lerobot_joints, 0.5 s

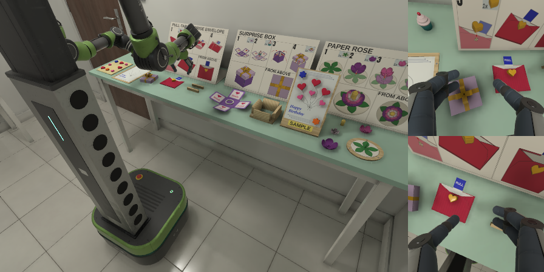R joints -7 6 86 47 -89 73, 522 -71 897, 22 16 -96, 33 -94 -8, 59, tips 0 -39 146, 12 38 146, -12 37 147. L joints 7 -6 94 54 -80 50, 522 150 901, 54 -20 -82, -26 -96 6, 60, tips 0 40 146, 12 -38 147, -12 -38 146. Torso joints 762. Base. Camera -461 -794 1446, 64 40 -65, 48 -87 -7
{"right_j1.pos": -6.5, "right_j2.pos": 5.5, "right_j3.pos": 86.2, "right_j4.pos": 46.7, "right_j5.pos": -88.8, "right_j6.pos": 72.6, "right_grip.pos": 47, "right_thumb_x.pos": 0.0, "right_thumb_y.pos": -38.7, "right_thumb_z.pos": 145.6, "right_index_x.pos": 11.5, "right_index_y.pos": 37.9, "right_index_z.pos": 146.4, "right_middle_x.pos": -11.5, "right_middle_y.pos": 37.4, "right_middle_z.pos": 146.8, "left_j1.pos": 7.0, "left_j2.pos": -5.7, "left_j3.pos": 94.2, "left_j4.pos": 53.8, "left_j5.pos": -80.4, "left_j6.pos": 50.2, "left_grip.pos": 48, "left_thumb_x.pos": 0.0, "left_thumb_y.pos": 39.6, "left_thumb_z.pos": 145.7, "left_index_x.pos": 11.5, "left_index_y.pos": -37.9, "left_index_z.pos": 146.8, "left_middle_x.pos": -11.5, "left_middle_y.pos": -37.7, "left_middle_z.pos": 146.4, "t1.pos": 762.0, "forward.pos": 0.0, "left.pos": 0.0, "turn_left.pos": 0.0}

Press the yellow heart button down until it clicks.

{"right_j1.pos": 3.6, "right_j2.pos": -11.0, "right_j3.pos": 101.4, "right_j4.pos": 55.4, "right_j5.pos": -73.0, "right_j6.pos": 68.6, "right_grip.pos": 47, "right_thumb_x.pos": 0.0, "right_thumb_y.pos": -39.0, "right_thumb_z.pos": 145.6, "right_index_x.pos": 11.5, "right_index_y.pos": 38.3, "right_index_z.pos": 146.4, "right_middle_x.pos": -11.5, "right_middle_y.pos": 37.5, "right_middle_z.pos": 146.7, "left_j1.pos": 13.7, "left_j2.pos": -1.6, "left_j3.pos": 91.0, "left_j4.pos": 59.5, "left_j5.pos": -89.0, "left_j6.pos": 55.2, "left_grip.pos": 48, "left_thumb_x.pos": 0.0, "left_thumb_y.pos": 40.0, "left_thumb_z.pos": 145.6, "left_index_x.pos": 11.5, "left_index_y.pos": -37.8, "left_index_z.pos": 146.9, "left_middle_x.pos": -11.5, "left_middle_y.pos": -38.1, "left_middle_z.pos": 146.4, "t1.pos": 762.0, "forward.pos": 0.1, "left.pos": 0.2, "turn_left.pos": 0.0}
